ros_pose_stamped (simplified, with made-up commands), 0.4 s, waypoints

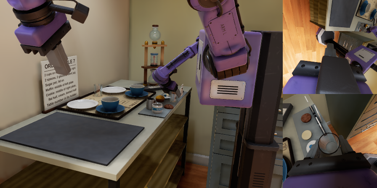R 226 -534 55, -40 -63 -67, -84 54 0, 59. L 457 481 368, -7 -53 -85, -22 -82 53, 0. Base. Camera 201 1000 464, 15 -95 -26, -99 -16 2
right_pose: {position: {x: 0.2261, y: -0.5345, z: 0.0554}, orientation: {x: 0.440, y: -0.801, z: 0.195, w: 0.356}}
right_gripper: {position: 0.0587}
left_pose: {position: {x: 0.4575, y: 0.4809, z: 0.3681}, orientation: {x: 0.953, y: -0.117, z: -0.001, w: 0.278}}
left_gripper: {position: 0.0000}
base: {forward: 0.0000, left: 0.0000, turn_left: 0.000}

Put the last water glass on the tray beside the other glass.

right_pose: {position: {x: 0.2262, y: -0.5344, z: 0.0723}, orientation: {x: 0.440, y: -0.801, z: 0.195, w: 0.357}}
right_gripper: {position: 0.0507}
left_pose: {position: {x: 0.4576, y: 0.4808, z: 0.3681}, orientation: {x: 0.953, y: -0.117, z: -0.001, w: 0.278}}
left_gripper: {position: 0.0003}
